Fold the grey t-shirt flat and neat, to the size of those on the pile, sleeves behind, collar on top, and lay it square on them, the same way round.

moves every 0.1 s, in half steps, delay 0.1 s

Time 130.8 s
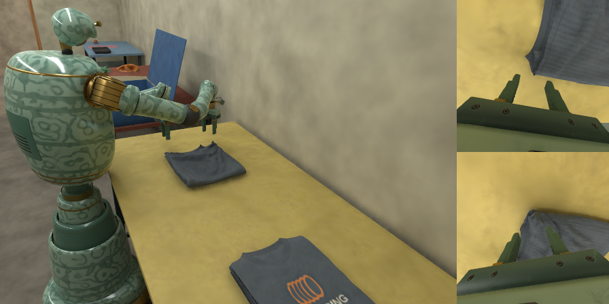C526 R480659617501600497593497463053e463612548 L430660598506599487545486412051e359624621

R498500498498398502500
R500498500498398502500 L500498498
R500498500498398502500
R500500500498398502500
R500500500496398504500
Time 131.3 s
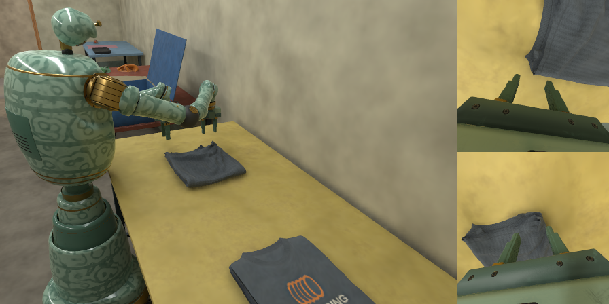C526 R480660617502600497582500557053e463613548 L430659597506599487545486412051e359624621

R498498498496398504500
R498498500498398502500
R500500500498398502500
R498500500498398504500
R498498498498398504500
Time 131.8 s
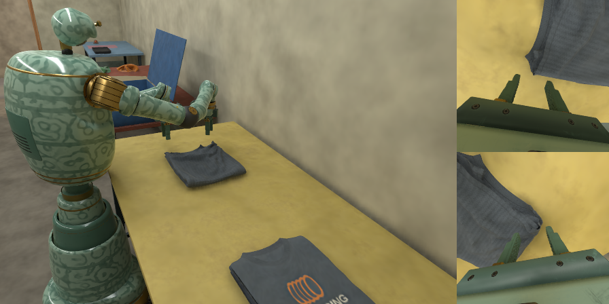C526 R480660617501600496499504600053e462614549 L430659597506599487545486412051e359624621

R500498498498404502500e494510502
R500498500500442502500
R500500500500480500500
hold
hold
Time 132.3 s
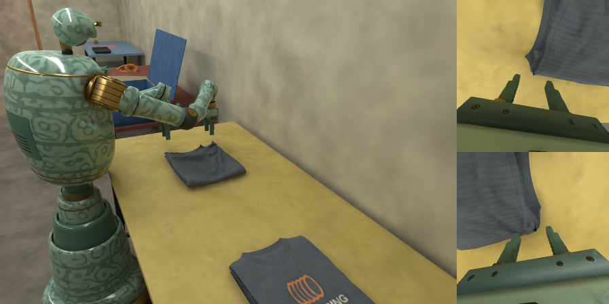C526 R480660617502600497454504589053e461615549 L430659597506599487545486412051e359624621

R498502500498502500500 L500504498
R496506502494500498500 L502510494
R496512504492500496500 L502516490498500498500
R496516504490500494500 L502520488496500498500
R496522504488500494500 L502526490496500498500
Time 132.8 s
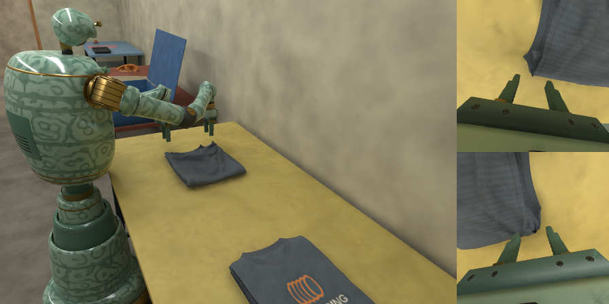C526 R479662617505599491454510588053e459615553 L431663596507599486545484412051e358626619

R496526504488500494500 L502530490
R498530502492500496500 L502532492
R500528500494500496500 L500532494
R498528500496500496500 L500530498
R498524500496500498500 L500524498
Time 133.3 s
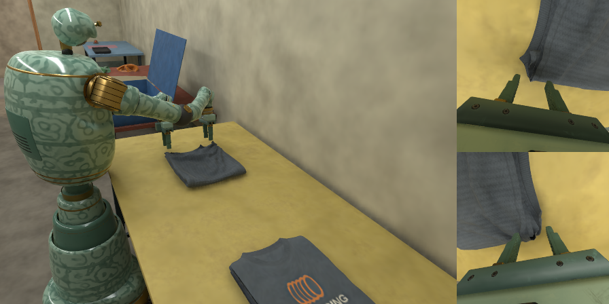C526 R479670618509598483455519587053e454615558 L432672594507599485545483412051e357630616

R500520500 L500518498
R500512500 L500512500
R500506498 L500506500
hold
hold
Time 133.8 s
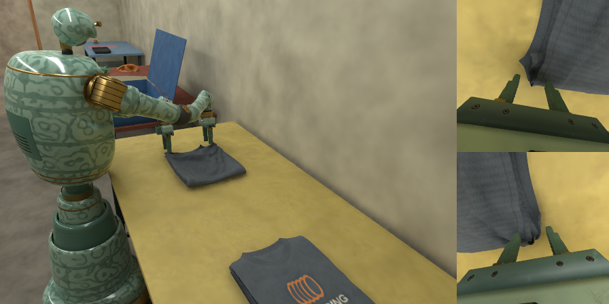C526 R479674618509598482455520587053e453616559 L432675594508599485545483412051e357631615

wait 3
L498498500
hold
L498500500
hold
hold
R498502500 L500502500
R498508500 L500506500
R500514500 L498510500
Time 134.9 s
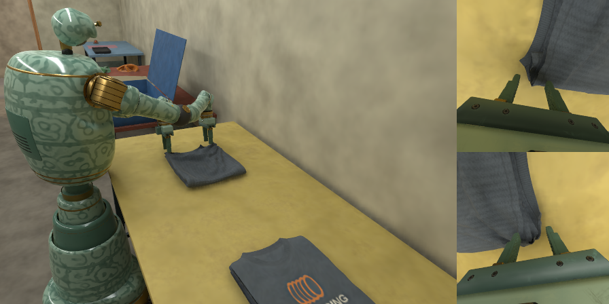C526 R479674618509598482455520587053e453616559 L432675594508599485545483412051e357631615

R500516498 L498514500
R500520498 L500516500
R500522498 L500518498
R500520500 L500518498
R500518500 L500514500
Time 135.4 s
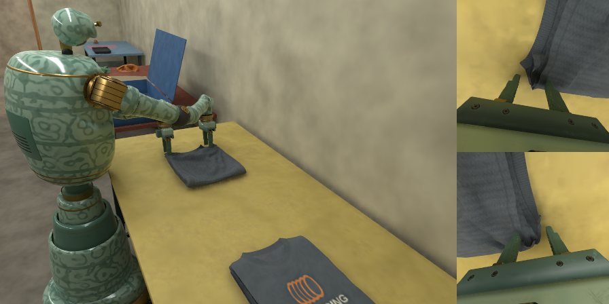C526 R479680618509598482455520587053e451617560 L432680594507599485545483412051e356632614

R500514500 L498510500
R500510500 L498508500
hold
hold
L500502500498500500500
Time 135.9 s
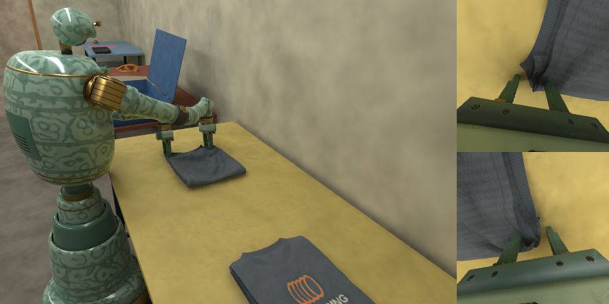C526 R479682618509598482455520587052e451617560 L431682594508599485545483412051e356633614

hold
hold
R500504498500500500495 L500504498500500500496
R502506496500500500491 L502504496500500500491
R502504494 L502504494
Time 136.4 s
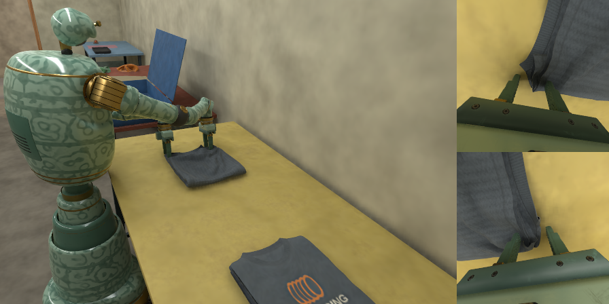C526 R479682618509598482455520587043e451617560 L431682594508598485545483412043e356633614

R504504492500500500496 L502504494500500500496
R504504494498500498500 L504504494
R502504494498502498494 L504504494498500500496
R502504492496502498500 L502504494
R502504494496500498496 L502502494496500498494
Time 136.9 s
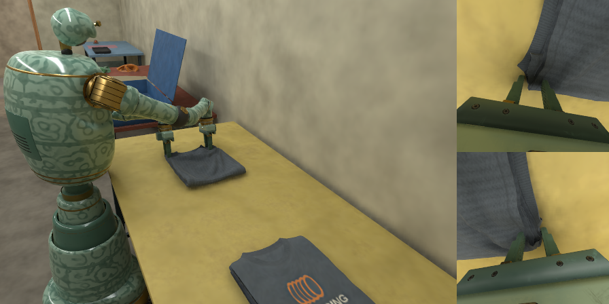C526 R480682617510598481456522587034e451618559 L432682593508598484545482412035e356633613

R504504494494500498500 L502502494
R504504492494500498495 L502504494496500498496
R504504492492500498500 L502504494494500496500
R502502494492500498500 L502502496494500498500
R502504494496500498500
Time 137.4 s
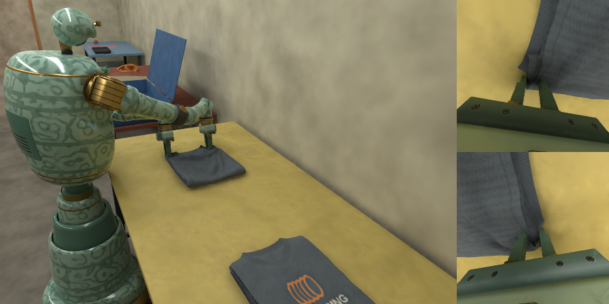C526 R480682616512596475456527586026e449616563 L433682592511597480544477413025e355634613

hold
hold
hold
hold
R502504494500500500497 L502504496500500500497
R502506492500500500492 L502504494502500500492
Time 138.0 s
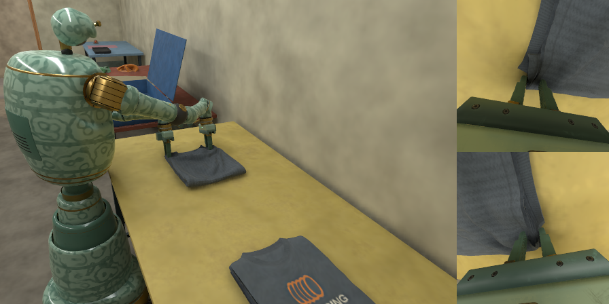C526 R480682616513596475456528585025e449617562 L433682592511597479545477414024e355633613

R502506494 L502504494
R502506494498500500497 L502506496498500500497
R504506492496500500500 L502506496496500498500
R504506492496500498500 L502506496496500498500
R502506494496500498500
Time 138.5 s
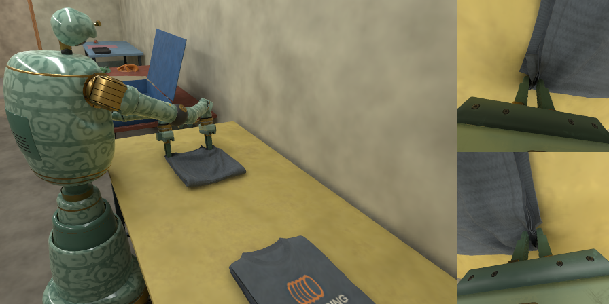C526 R481682615514595474456530585017e449617562 L433682591512597478544475414016e355634613

L500506496498500500500
hold
hold
R502506494494502500494 L500504496496500498495
R502506492490502496491 L502504496490500496492
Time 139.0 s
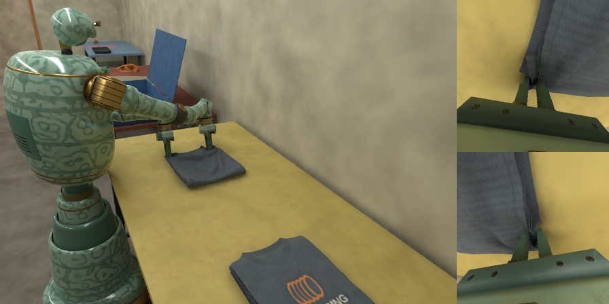C526 R481682614515595472457532584017e448615564 L433682590513596477544473414016e355634613

R502506494490500496493 L502506496488500496494
R504510492490500496495 L502506496492500498500
L500508496496500498500
hold
hold
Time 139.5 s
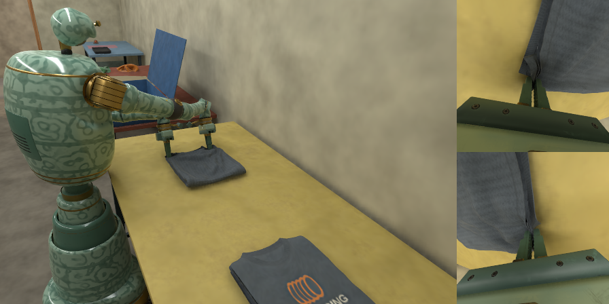C526 R481682614519592465458539582007e444613568 L434682590517594470543466416006e353636613

hold
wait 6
R500506496 L500504498
R502502494502500502500 L500500498
R502496494 L502494498
R500490494504500504500 L502488496500500502490
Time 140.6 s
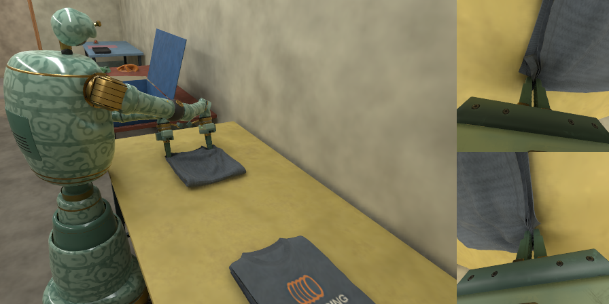C526 R482681613518592466458539582006e446614566 L434681590516594470543466416005e353635614

R500486496504500504500 L500482496502500502500
R502480496504500502500 L500478496
R502476496504502502500 L502478496
R500476496506500504500 L502478496502500502500
R502476494 L502476496504502502500
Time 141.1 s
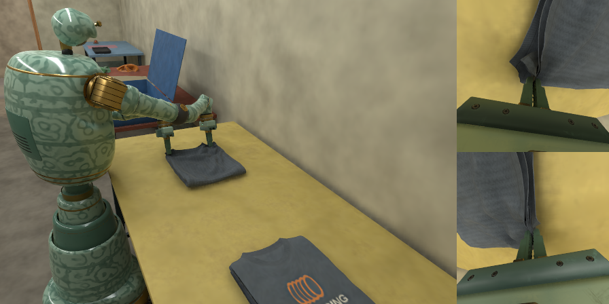C526 R482676613515594470457533584006e451616560 L434676589515595471544468416004e355633614

R502476494504500502500 L502476494504502502500
R502476494506502502500 L502478494504500502500
R502478492506500504500 L502478494504500502500
R502480492506500504500 L502478492504500502500
R502482492504500502500 L502482492504500502500
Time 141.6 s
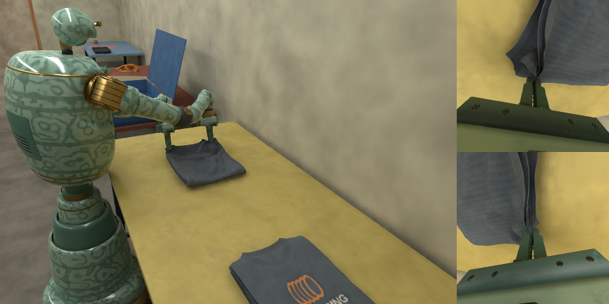C526 R483669611513596475456528586006e456617555 L435669587513596475544472415004e358630614

R502486494502500502500 L502486494504500502500e508496492
R500492496502500502500 L500490498
R500496498 L500496498
hold
hold
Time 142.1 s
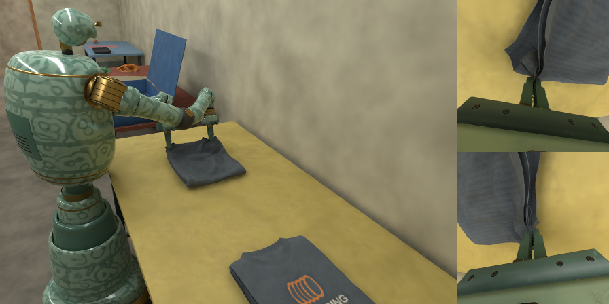C526 R483668610512597477456526586006e457617553 L435667586512596477544474414004e359629613

hold
hold
R498506502498500498500 L498508502
R498514504 L498516504
R496522506494500496500 L496524506
R494528508492500496500 L496528506502500500500
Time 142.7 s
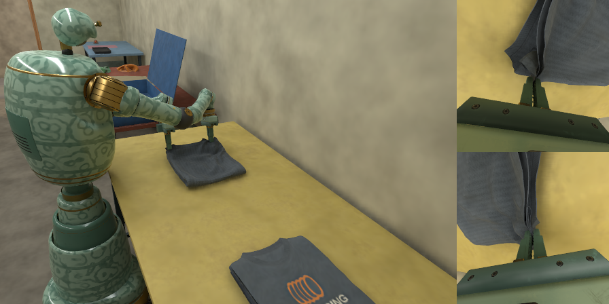C526 R483671611513596474456529585006e455617556 L435671587512596476544474414004e358630613

R494530510492500496500 L494528506
R496528508494500496500 L496526506504500502500
R496524506 L498518506
R498522504 L498510502504500502512
R498516502 L496504506506500502500
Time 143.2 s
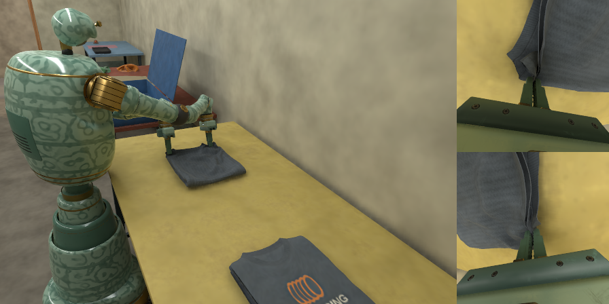C526 R482678613515594470457534584006e450616562 L434677589510597479544477413007e358632612

R498510502 L494498510508500504525
R498506500 L492496514510500504500
L494496516508500504514
R500502498 L494498516508500504500
L494498514508500504508
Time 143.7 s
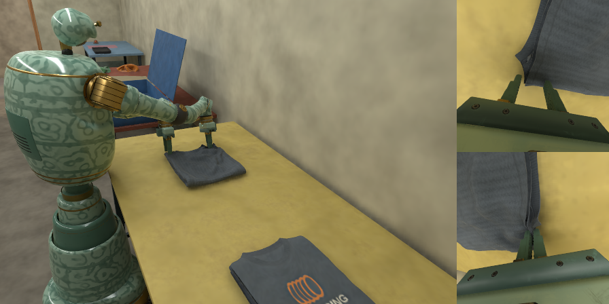C526 R481680613516594470457534584006e449616562 L433676593506599488545486412054e358630613

L494498510506500504500
L496498508504500502500
hold
L500500502502500500500
hold
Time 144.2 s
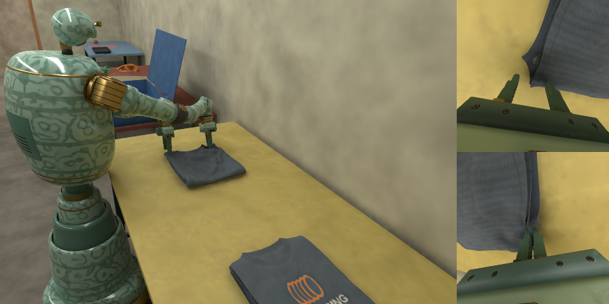C526 R481680613516594470457534584006e449616562 L432676595505599491545490411054e359630614

hold
L502500500
L506500500500500500497
L510502502
L512504502
L510506500
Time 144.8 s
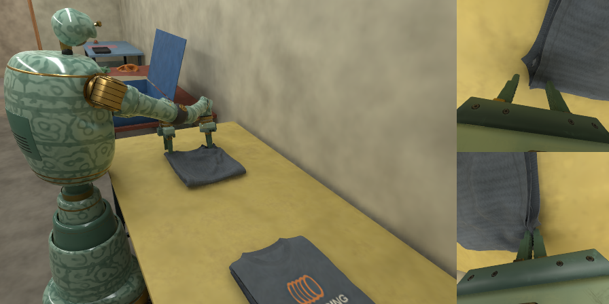C526 R481680613516594470457534584006e449616562 L434677595505599491545490412054e360629613

L504510498
L502514500
L500516500
L500516500
L500516500
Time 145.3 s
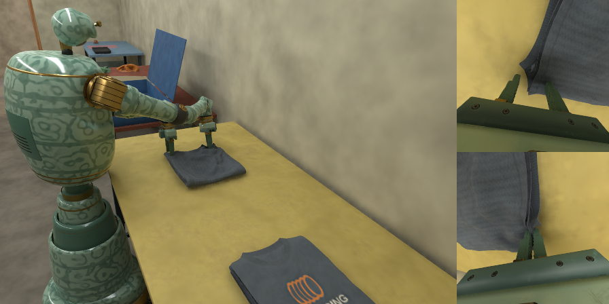C526 R481680613516594470457534584006e449616562 L435680595505599491545490411051e360629612

L500512498
L500510498
hold
hold
hold
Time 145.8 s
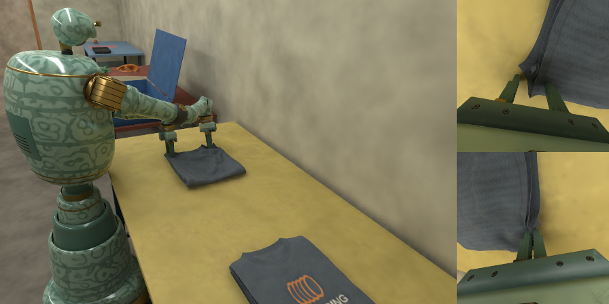C526 R481680613516594470457534584006e449616562 L435682595505599491545489411051e360629611

L500504498500500502496
L500504496500500500492
L502504496
L500506498498500500496
L502506496
L502506498498500500494
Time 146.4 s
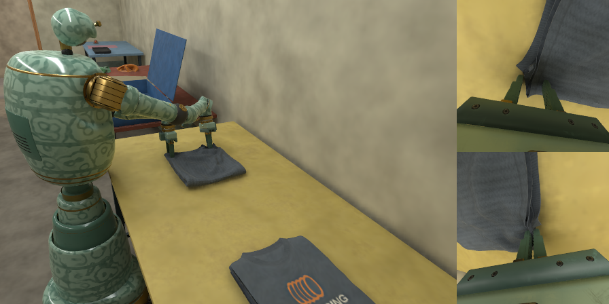C526 R481680613516594470457534584006e449616562 L435682594506599489545487412039e361629611

L500504496
L500506498500500500497
L502506496498500498500
L500504496498498498494
L500506496498498500500
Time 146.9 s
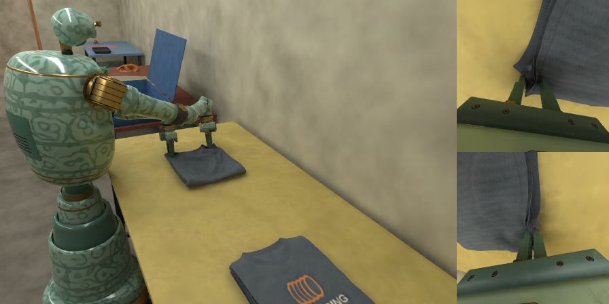C526 R481680613516594470457534584006e449616562 L436682593508599486545484412025e360630611

L500506496496500500497
L500504496496500498500
L500506496496500498495
L502506496494500498500
L500506496494500498500
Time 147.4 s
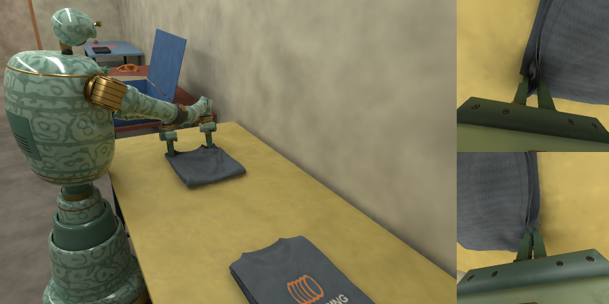C526 R481680613516594470457534584006e449616562 L437682592509598482545480413018e359631611

hold
hold
L500506498500500500500
hold
hold
L500504498496500500497
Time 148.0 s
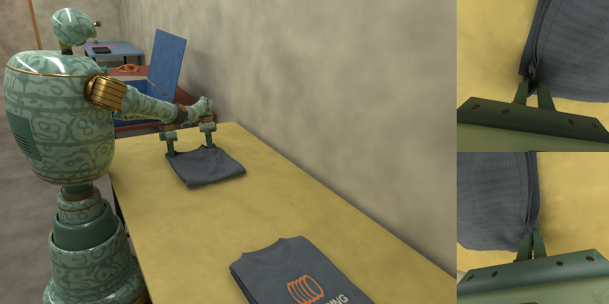C526 R481680613516594470457534584006e449616562 L437682591511597480544477413018e359631611

L500504496494500498490
L500504496492500496492
L500506496492500496495
L500506494496500498495
L500506494
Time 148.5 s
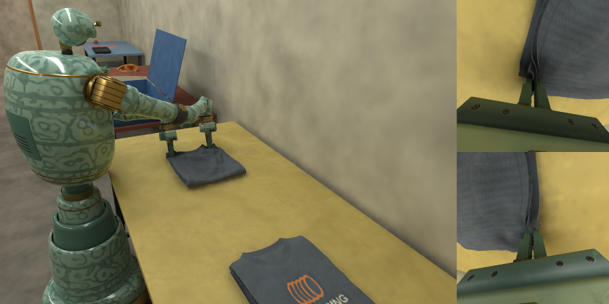C526 R481680613516594470457534584006e449616562 L437682591514596474543471415006e358632612

hold
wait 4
R500500498 L498504498
R500498498 L498500498
R500494498 L498494498
R500490496 L498488498
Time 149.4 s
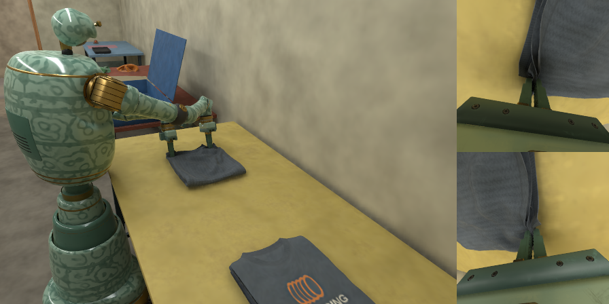C526 R481679613516594470457534584006e450616562 L437681590514596474543471415006e358632612

R500486496 L498482496
R502484496502500500500 L498478496
R502482496 L500478496
R500482496502500502500 L500478496500500500490
R502482496502500502500 L500476496
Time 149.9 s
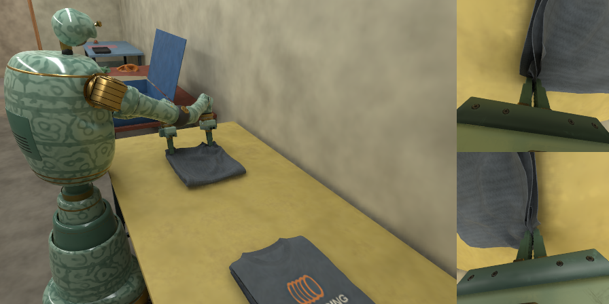C526 R482675612515595472457532584006e452617559 L437675589514596475543471415005e358631613

R502480494504500502500 L500476494
R502478494504500502500 L502476492502500502500
R502480492504500502500 L502478492
R502482492504500502500 L502480494502500502500
R502484494504502502500 L502482494
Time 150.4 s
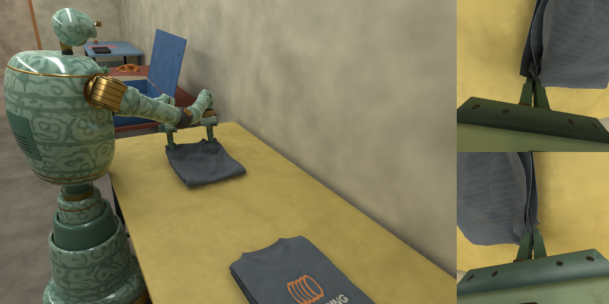C526 R483670611513596475456528585006e455618555 L438669588512596476544473414005e360628613

R500486496 L502488494502500502500
R500490496502500502500 L500492496
L500494498
hold
hold
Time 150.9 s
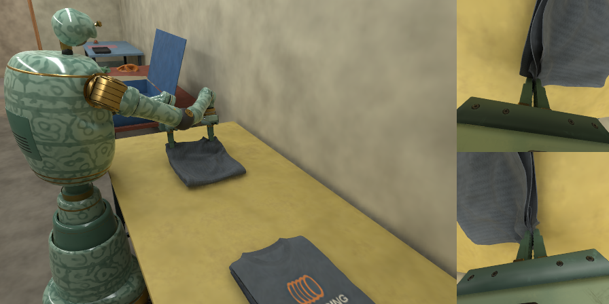C526 R483668610512597477456526586006e457618553 L438667587512597477544474414005e362627613

hold
R500498500
R500496500 L498496500
R500490500 L498492500502500500500
R498484498502500500500 L500486500
R498478498 L500478498502500500500
R500472498504500502500 L498470498502500502500
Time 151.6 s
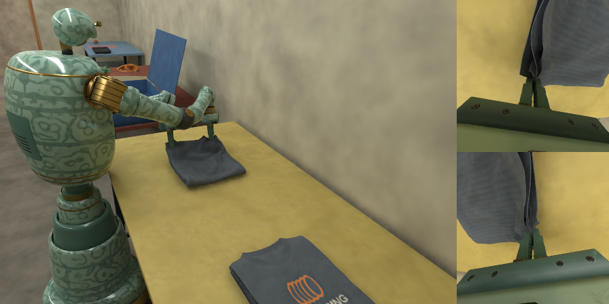C526 R483665610512597478456525586006e458617552 L438665587512597478544475414005e362626613

R500466500 L498466500504500502500
R498464498502500502500e516478492 L498464500
R498462500504500502500e522470491 L498464498502500502500
R498462498e524468491 L498464500502500502500
R498464498502500502500e522466493 L498464500502500502500
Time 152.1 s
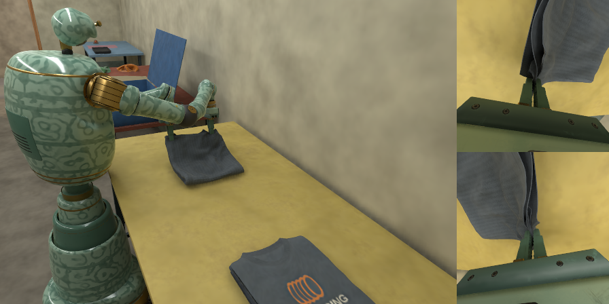C526 R483656610510598481456522587006e463611550 L438656587510598480544478413005e365621615

R498464500e520464493 L498464500e507472520
R496464500e518462494 L496464500e507468524
R498464498e516466494 L496464500
R498462498 L498464498
R498464498502500500500 L498464498
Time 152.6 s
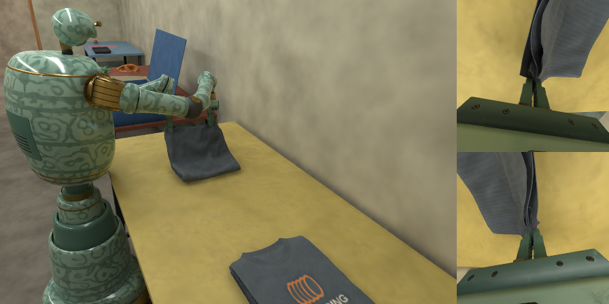C526 R483646610510598481455521587006e467602549 L438646587510598481545479413005e367614620

R496464500e510466496 L496464500
R496462500500500498500e510460498 L494464500
R496462500 L494464500
R494464500502500498500 L496466500
R494464500e508466496 L496464500
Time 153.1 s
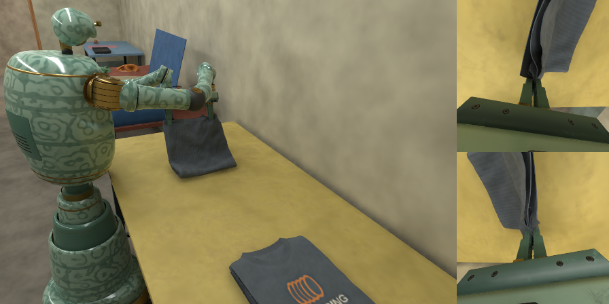C526 R482636610511598482455521587006e470593548 L437636587510598481545479413005e368607623

R494464498502500498500e508462496 L494464498502500500500
R494462498 L494464498
R494466500500500498500 L494466498
R496470500500500496500 L496470500
R496476500 L496476500
